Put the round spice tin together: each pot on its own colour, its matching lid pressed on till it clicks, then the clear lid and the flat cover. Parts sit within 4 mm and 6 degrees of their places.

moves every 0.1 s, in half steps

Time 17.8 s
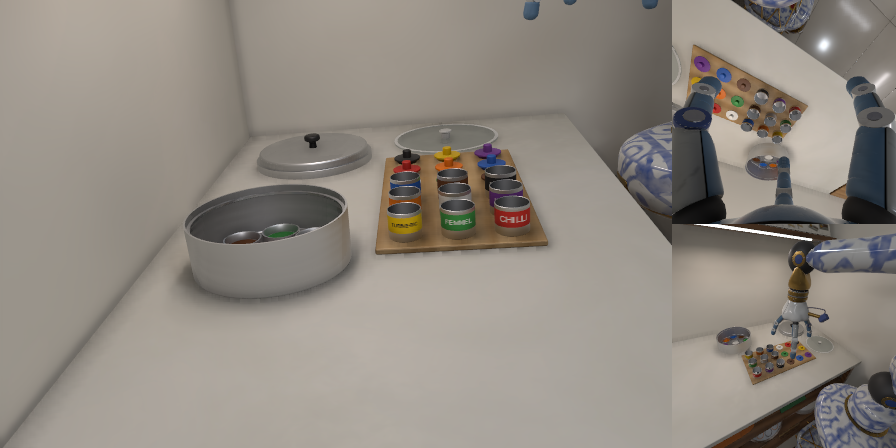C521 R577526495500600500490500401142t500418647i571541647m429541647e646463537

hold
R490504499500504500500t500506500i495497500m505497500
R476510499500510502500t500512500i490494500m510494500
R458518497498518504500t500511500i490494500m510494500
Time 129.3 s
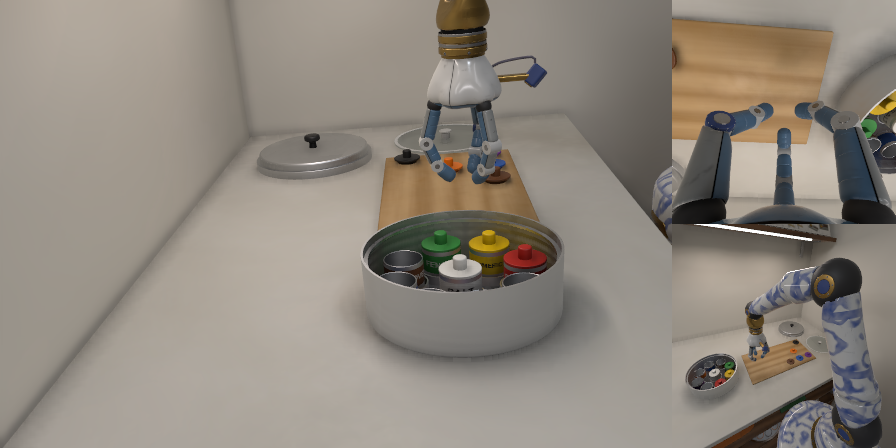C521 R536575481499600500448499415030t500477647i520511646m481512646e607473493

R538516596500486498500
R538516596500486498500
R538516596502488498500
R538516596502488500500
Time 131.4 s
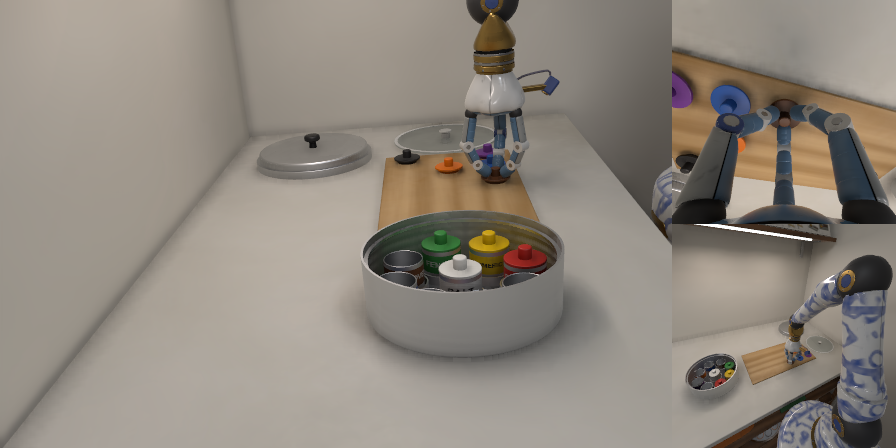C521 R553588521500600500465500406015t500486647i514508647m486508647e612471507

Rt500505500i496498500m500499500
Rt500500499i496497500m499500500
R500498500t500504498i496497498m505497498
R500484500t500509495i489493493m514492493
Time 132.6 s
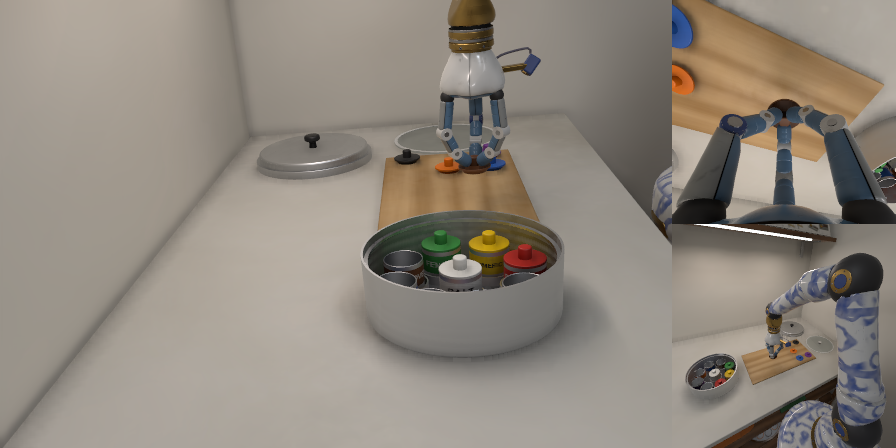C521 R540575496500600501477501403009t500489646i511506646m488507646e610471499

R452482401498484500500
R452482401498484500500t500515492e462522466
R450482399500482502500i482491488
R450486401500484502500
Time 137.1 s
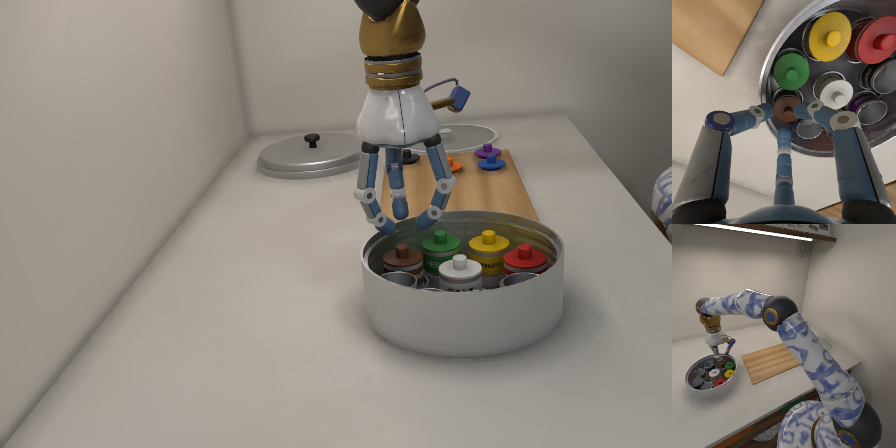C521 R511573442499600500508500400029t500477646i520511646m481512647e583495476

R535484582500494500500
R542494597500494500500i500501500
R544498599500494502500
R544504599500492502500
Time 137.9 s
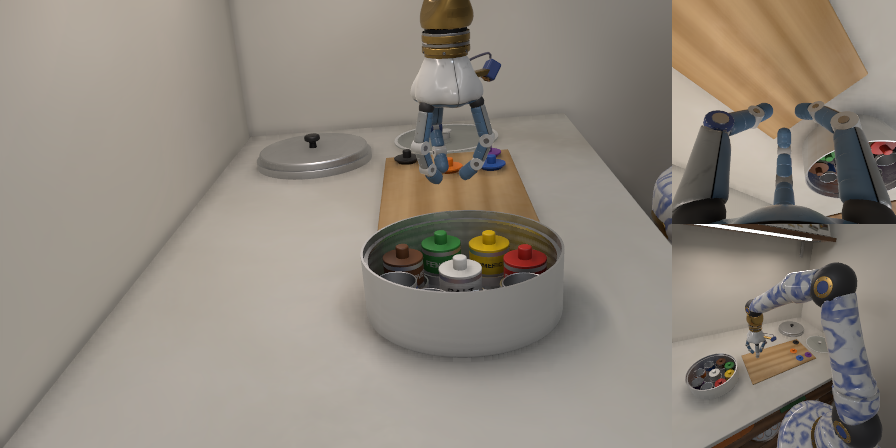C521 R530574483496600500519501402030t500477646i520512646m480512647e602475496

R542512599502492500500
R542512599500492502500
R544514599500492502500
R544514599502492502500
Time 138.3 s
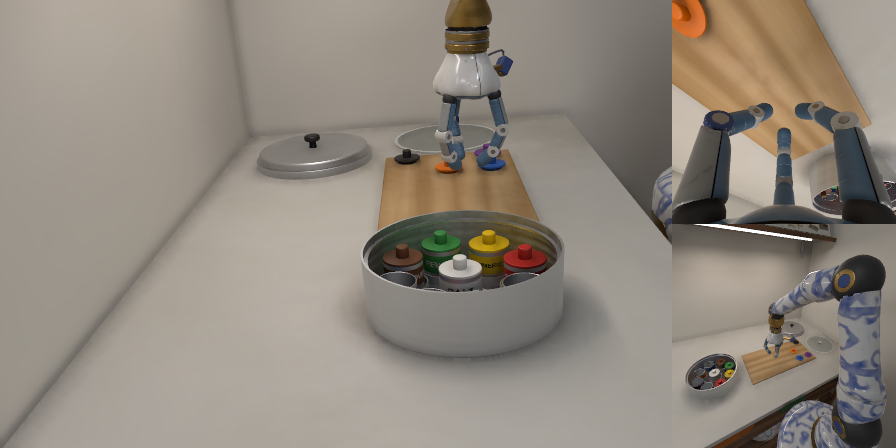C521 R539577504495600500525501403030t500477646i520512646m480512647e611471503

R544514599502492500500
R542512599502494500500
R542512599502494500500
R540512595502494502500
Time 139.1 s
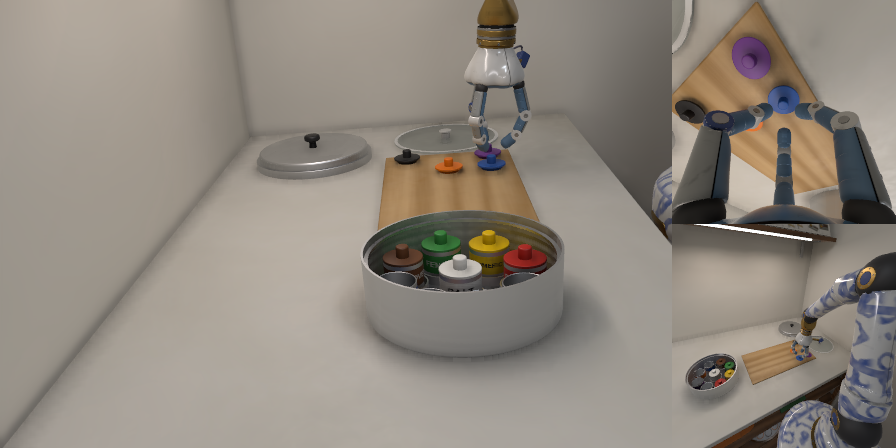C521 R555582537493600500533503406030t500477646i520512646m480512647e619469513

hold
hold
hold
R498512500502502500500t500502500i498499500m503498499
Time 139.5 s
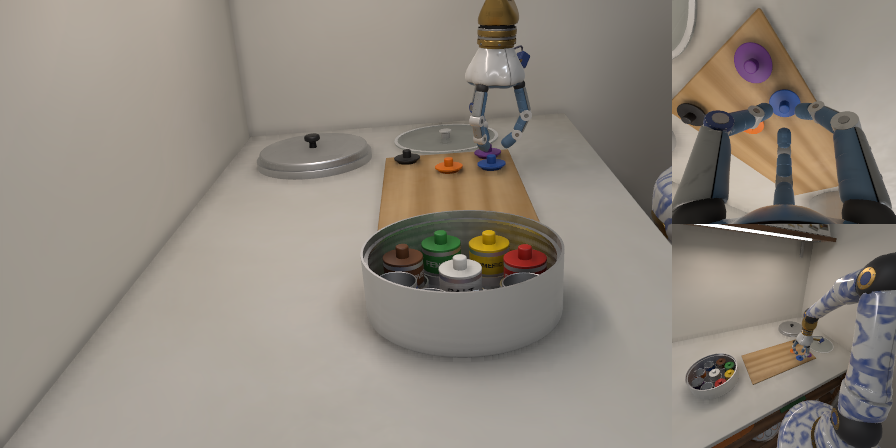C521 R555582538493600501533503406030t500477646i520512646m480512647e619469513

R496526500504502498500t500504500i496497500m505497499
R496532500502500498500
R498526500t500504500i496497500m504497500
R502514500t500504500i496498500m503498500
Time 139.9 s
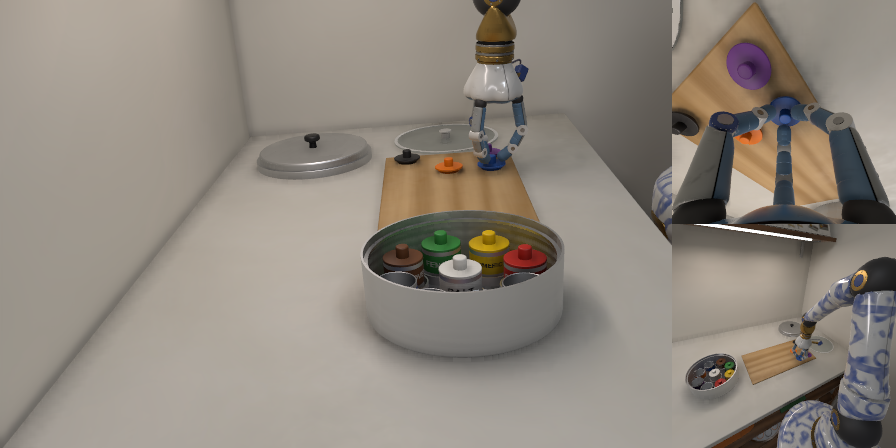C521 R555588538494600502533504406019t500482646i515509647m486508646e615471515

Rt500504500i496498500m503498500
R500500500t500504500i496498500m504498500
Rt500504500i496498500m504498500
Rt500504500i496497500m504498500
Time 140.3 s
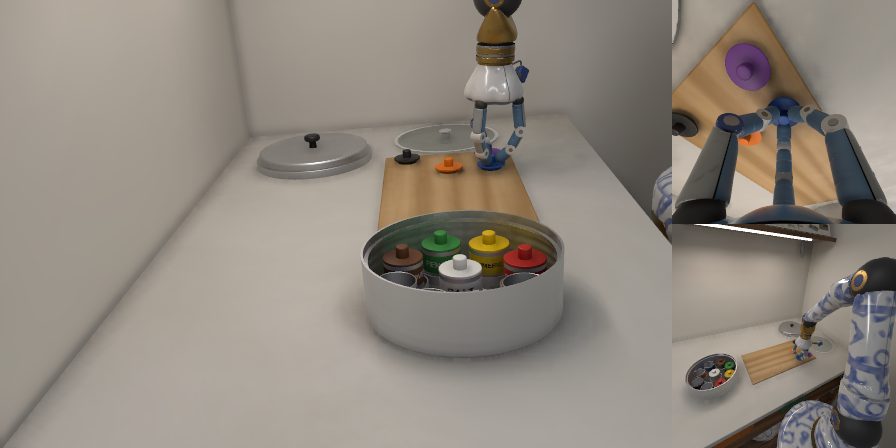C521 R555588538494600502533504406012t500486647i512507647m488507647e615471515

R500498500t500502499i495497498m504498498
R500484500t500508495i488493492m512493492
R496468494t500514492i481489487m519489487
R486458467500496500500t500515492i481489487m519489487
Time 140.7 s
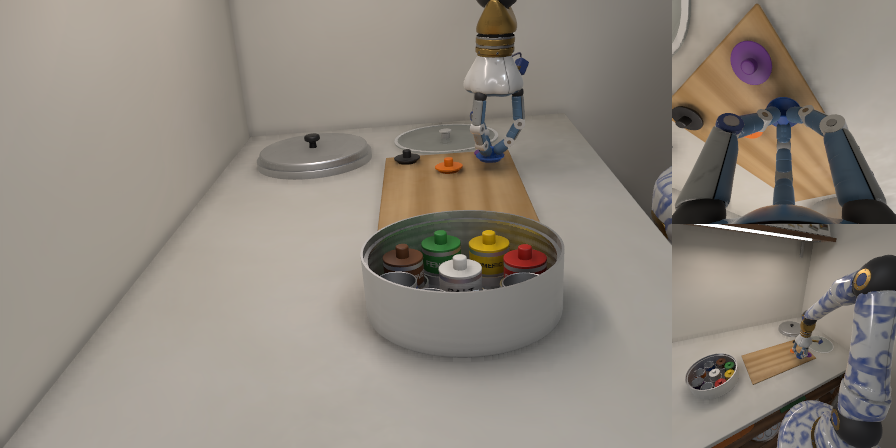C521 R554584537493600502533504406009t500487646i510506646m490506646e617470514

R474458438500494500500m518490488
R465468414500492500500
R460478399500490500500
R456482393500488500500
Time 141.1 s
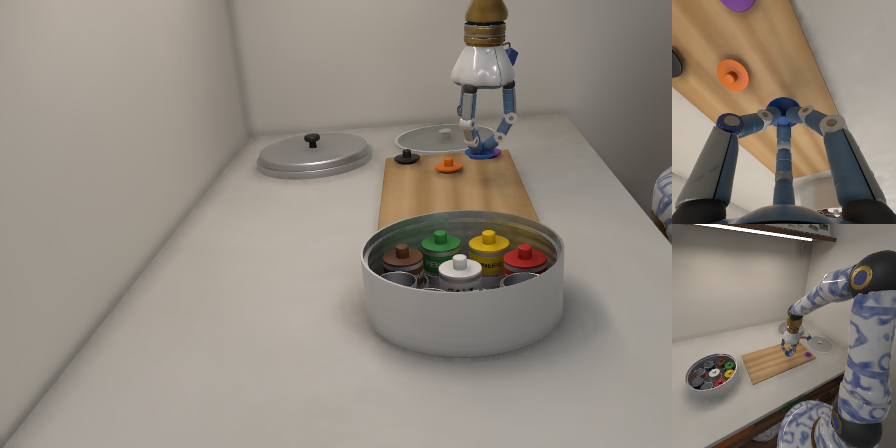C521 R546577518493600502539505408009t500487646i510506646m490506646e617469508

R456484393500488500500
R456486393498488500500
R456486393498488500500
R456486395498488500500
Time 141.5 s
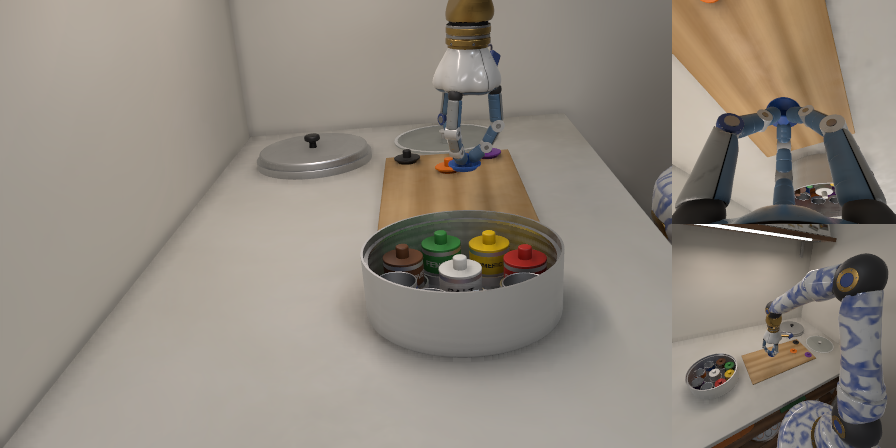C521 R536574495494600501547504412009t500487646i510506646m490506646e612471503

R456486395500486500500
R456486393500486500500
R456486393498488502500
R456488393498488502500
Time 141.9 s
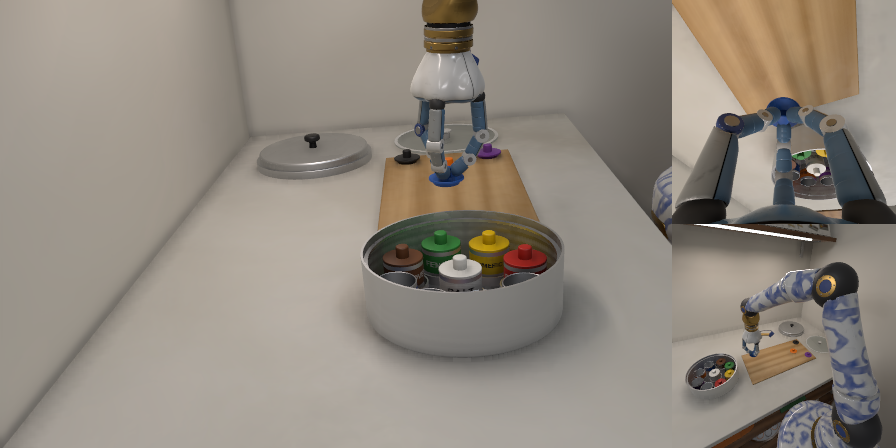C521 R527571473494600501555504417009t500487646i510506646m490506646e603475497

R456492393498488502500
R456496393500486500500e453538451
R456498393500486500500
R456500393498488502500
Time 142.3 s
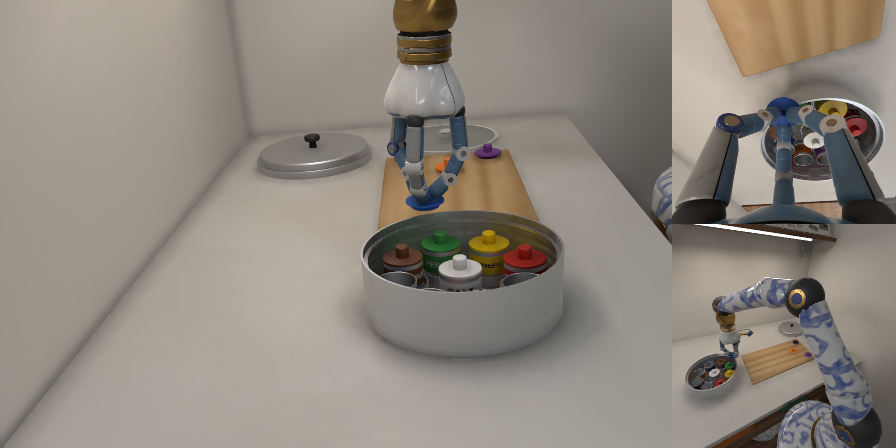C521 R517570450494600500563504422009t500487646i510506646m490506646e592484487

R456500393498490502500
R458500397498490502500
R460500403500490502500
R467500424500492502500
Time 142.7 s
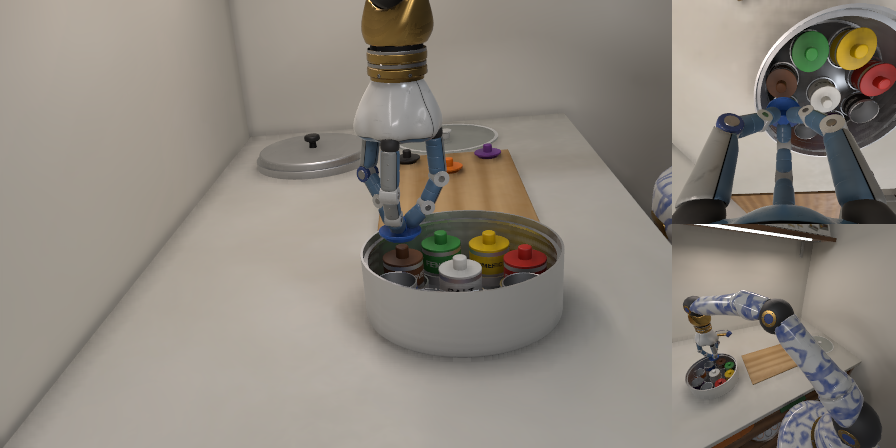C521 R508570429494600500568504427009t500487646i510506646m490506646e582498474

R477500445498494502500
R488500473
R494500492
hold
hold
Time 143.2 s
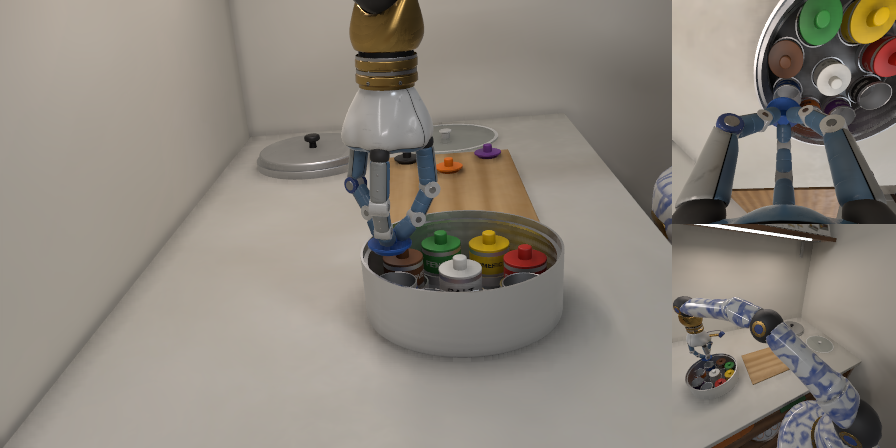C521 R506571424494600499570504428009t500487646i510506646m490506646e579505468

R504520498
R506542496
R504546498
R500536500
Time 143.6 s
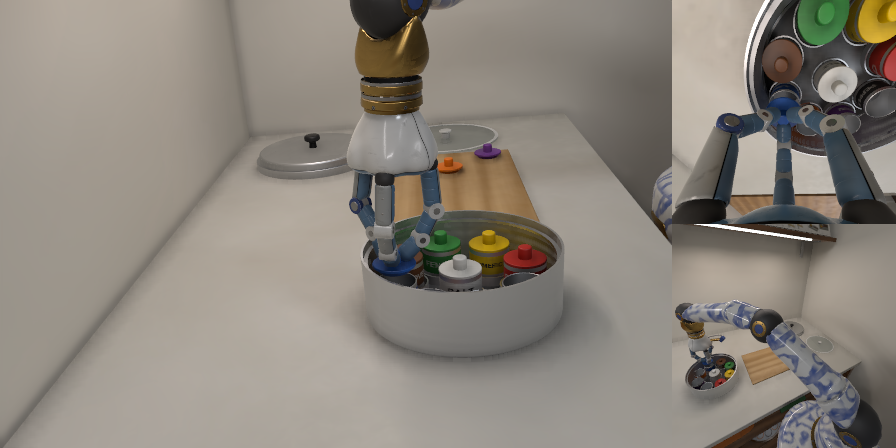C521 R506577424494600499570504428009t500487646i510506646m490506646e578505468

R500528500
R500524500
R500522500
R500526500
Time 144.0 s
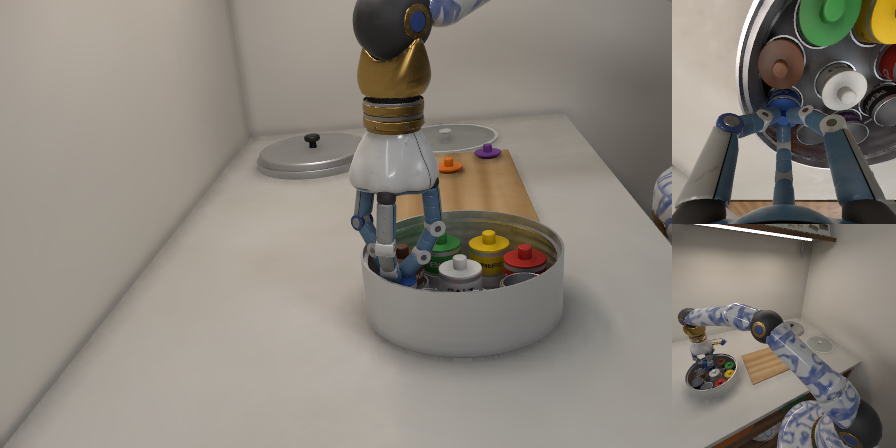C521 R506581424493600498570504428008t500487646i510506645m490506646e578506468

R500526500
R498520500
R498502498
R498484498
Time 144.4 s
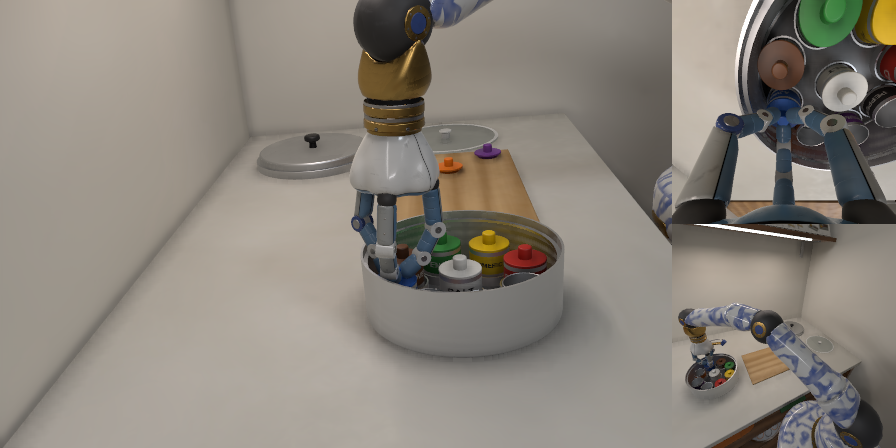C521 R506581424493600499570504428008t500487646i510506645m490506645e578506468

R500482498
hold
hold
R500498500
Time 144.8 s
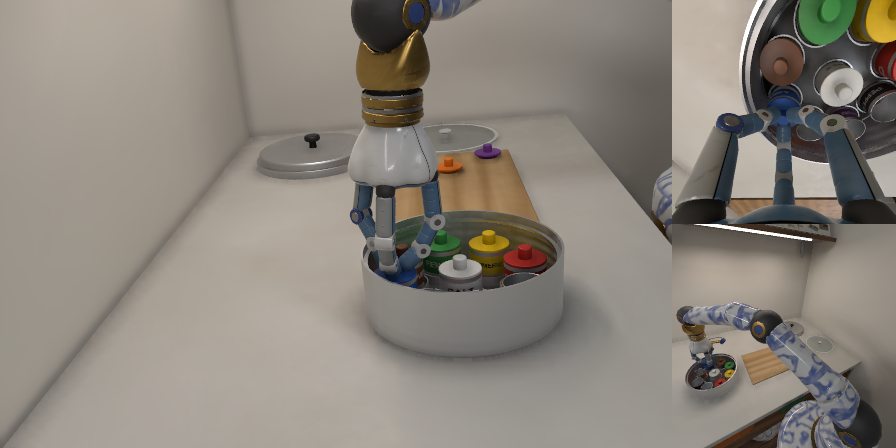C521 R506579423494600499570504428009t500487646i510506646m490506646e578506468

R500498500t500511494i486492491m514492491
R500506500t500504498i495497497m505497497
R500514502t500499500i501500500m499500500
Rt500499500i501501500m499501500
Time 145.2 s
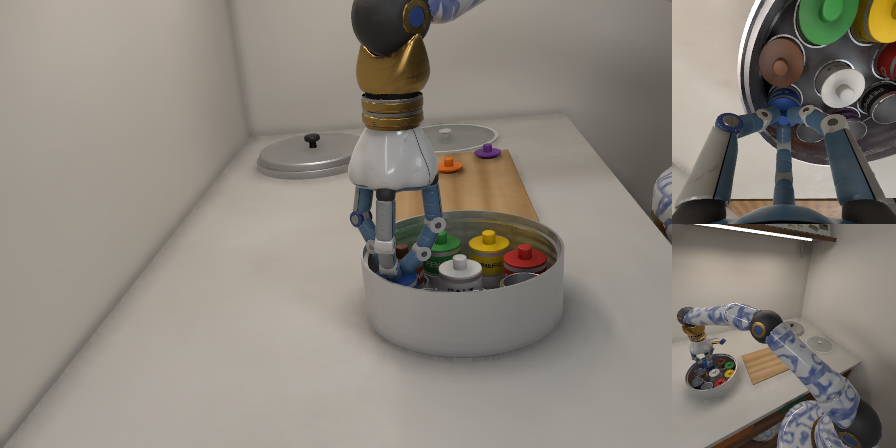C521 R506580423494600499570504428010t500486646i511506646m489506646e578506468

Rt500498500i501501500m499501500
Rt500498500i502501500m499501500
R502494500t500494500i506503500m495503500
R502484500t500493500i507504500m493504500
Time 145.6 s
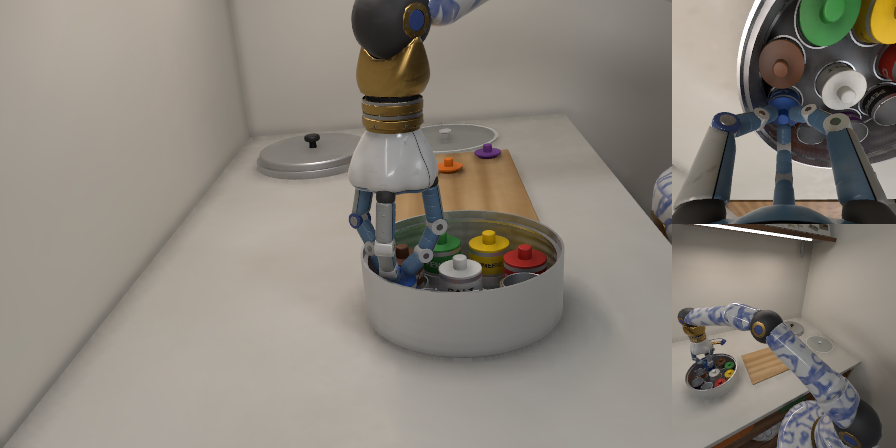C521 R506581424494600499570504428017t500482646i514508646m487508646e578506468

R502474502t500495500
R503464512
R506460528500502500500
R515470557500504500500
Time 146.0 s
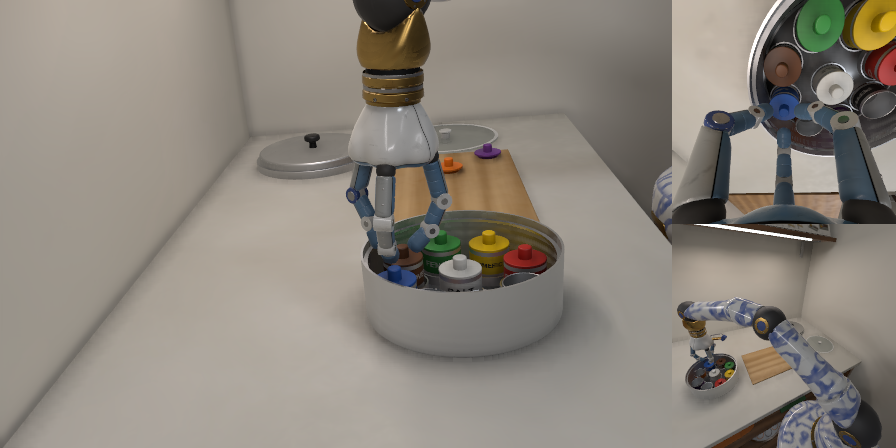C521 R507574426493600499569504428029t500477646i519511646m481511646e580502470

R521484585500506500500
R526492602500508500500
R528496606502510498500
R528498604502510498500
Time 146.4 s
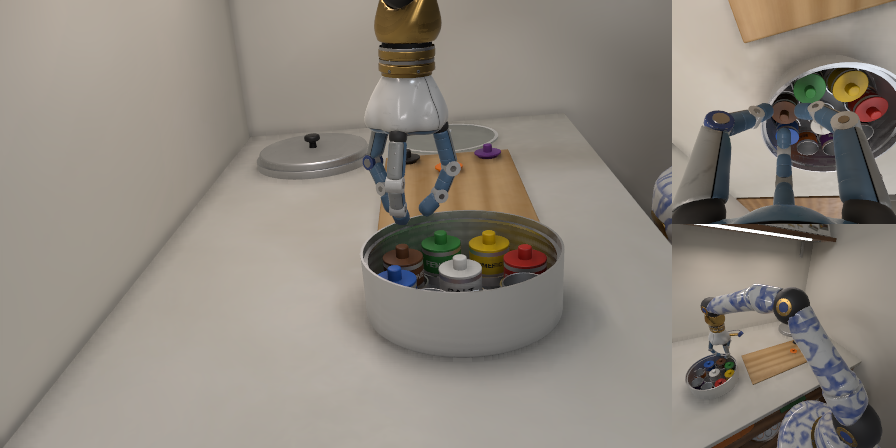C521 R513572446493600499565504424029t500477646i520511646m481511646e587489483

R526500606500508498500
R526502606500508500500
R526504606500510500500
R526506604502510498500
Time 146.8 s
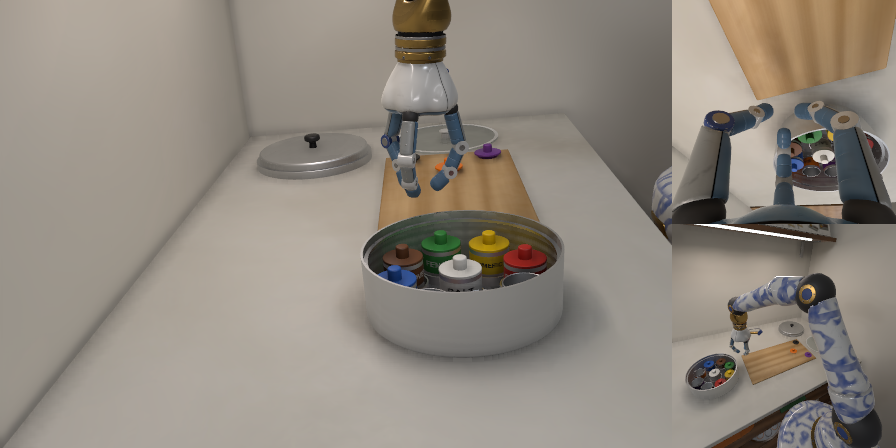C521 R518572468492600499560504420029t500477646i520511646m481511646e595481494

R526510604502510498500
R526514604500510498500
R526514604500510500500
R526512604500510500500
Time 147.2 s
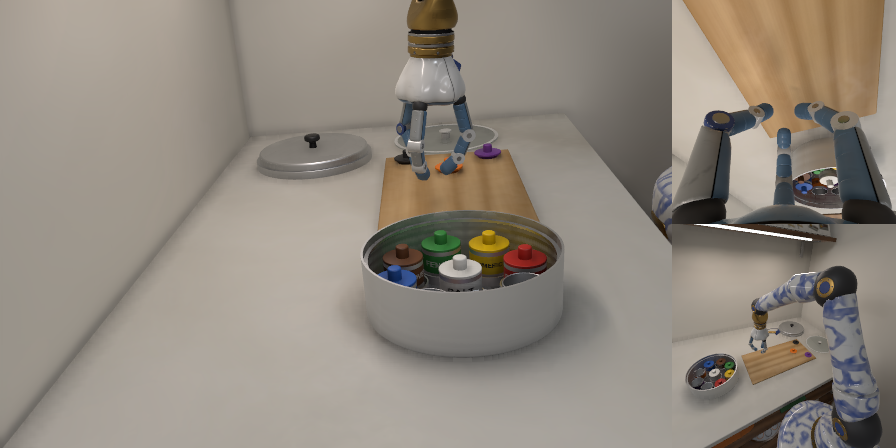C521 R524575490493600500554504416029t500477646i520511646m481511646e601477502

R526512602500510498500
R526512604502510500500
R526514604502508500500
R526514602500508500500
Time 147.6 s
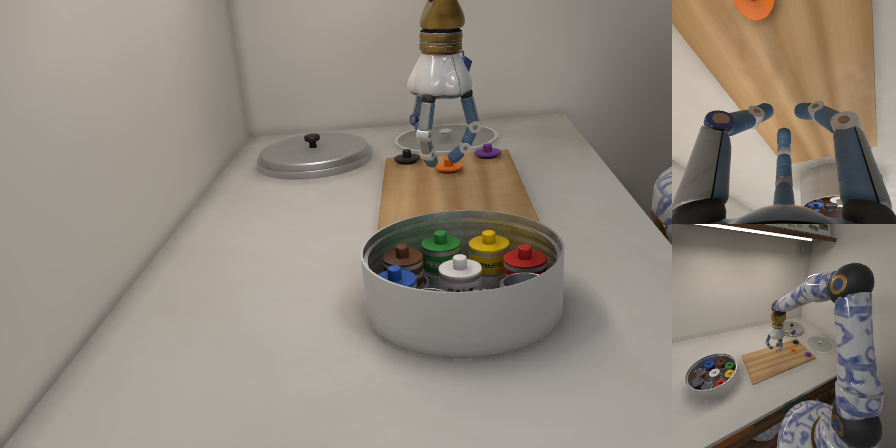C521 R530578512492600500548504412029t500477646i520511646m481511646e606475509

R524514604500510500500
R524512600500508500500
R523512590500506500500
R518510569502506500500
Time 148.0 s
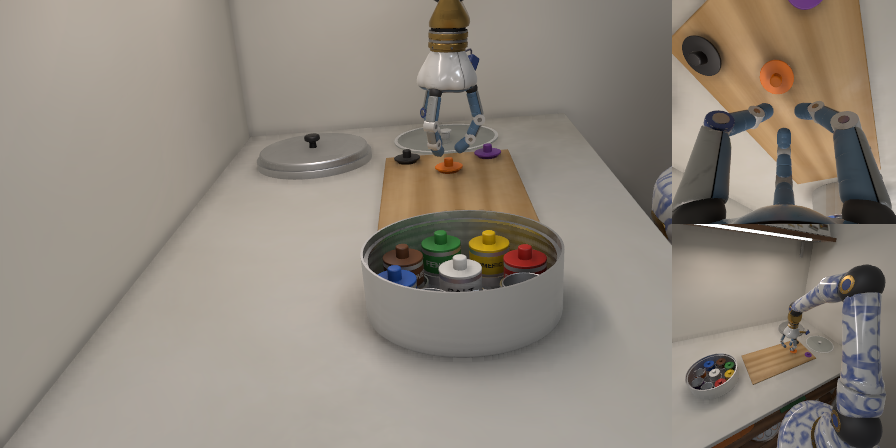C521 R536581533492600500543503410029t500477646i520511646m481511646e608476517

R513506549
R506502526
hold
hold
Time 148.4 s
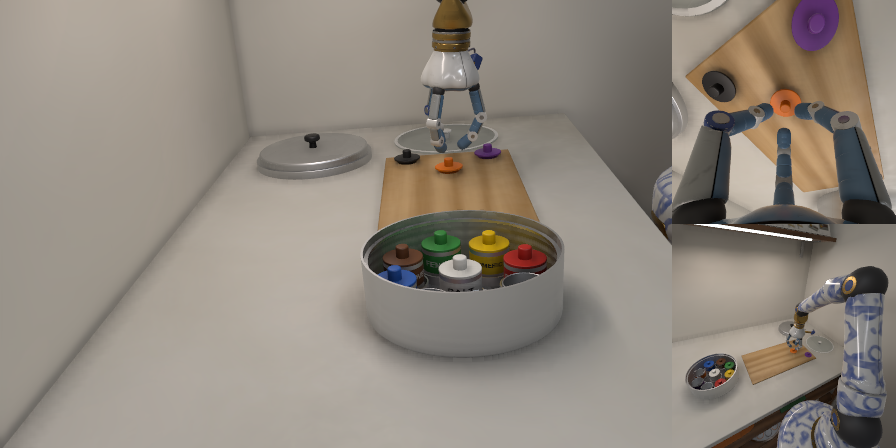C521 R537582540492600501542504409029t500477646i520511646m481511646e608476519

hold
hold
R500516500498502498500t500502501i499499501m501499501
R500530500t500504501i497498501m503498501
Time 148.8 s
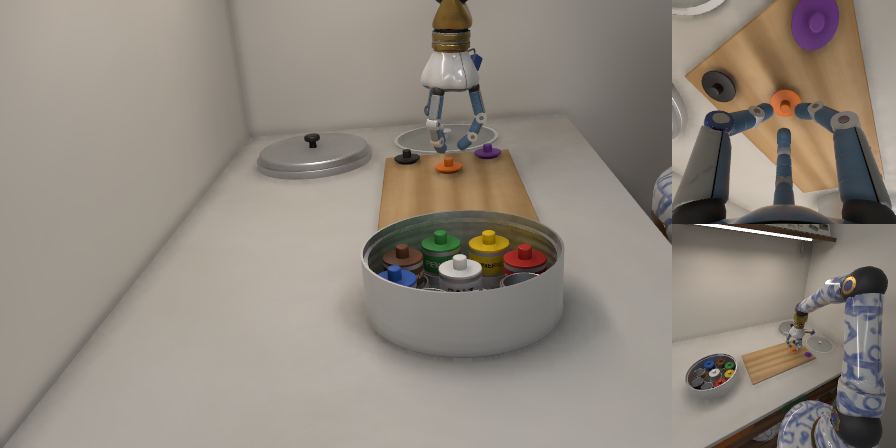C521 R537582539493600501541504409029t500477646i520511646m481511646e608477519

R500534500t500504500i496498500m504498500
R500528498t500506500i495497500m505497500
R500516498t500506500i495497500m505497500
R500506500t500505500i495497500m505497500
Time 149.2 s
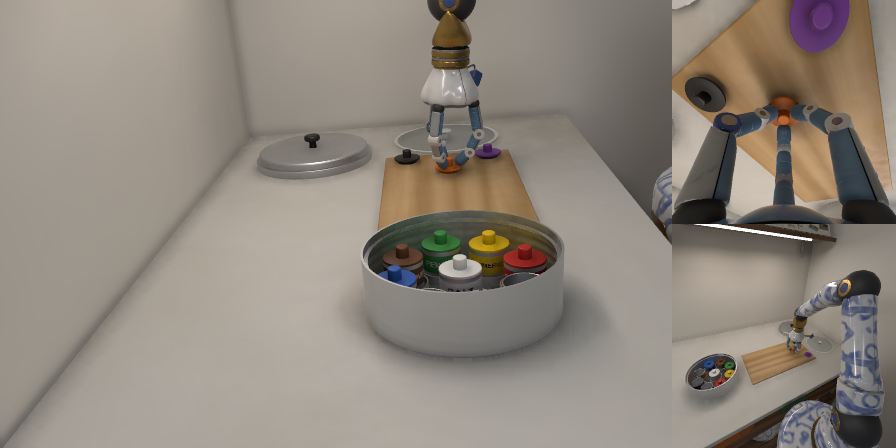C521 R537588539493600500541503409016t500484647i514508647m486508647e605478521

Rt500506500i496498500m505497500
Rt500500499i496498500m505497499
Rt500502499i499500500m502499499
R500500500t500508496i492495496m509495495
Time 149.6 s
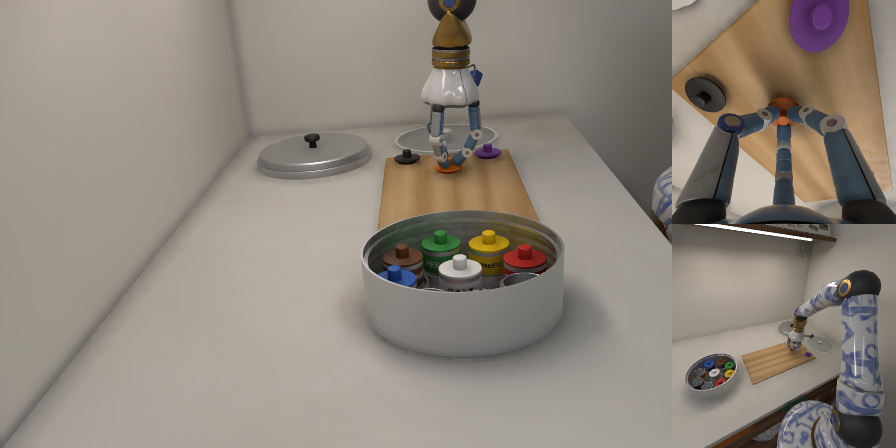C521 R537588539493600500541503409012t500485647i511506647m488507648e605478521

R500488496t500515493i486492491m516491490
R497474488500498500500t500518490i480489486m521488485
R492468459500492500500t500517491
R488472431500484500500m520487486
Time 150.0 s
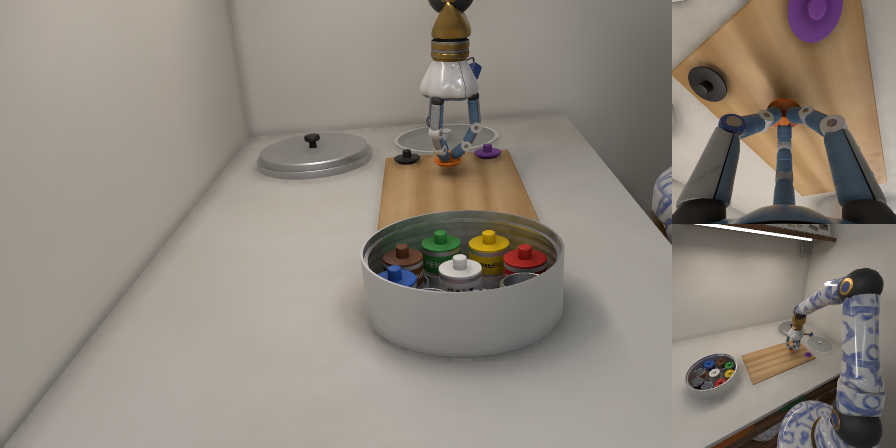C521 R537585537493600500542503409009t500488646i510506646m490507646e607477519

R485476409500478500500
R482476399500476500500
R480478395500474500500
R480480393500472500500
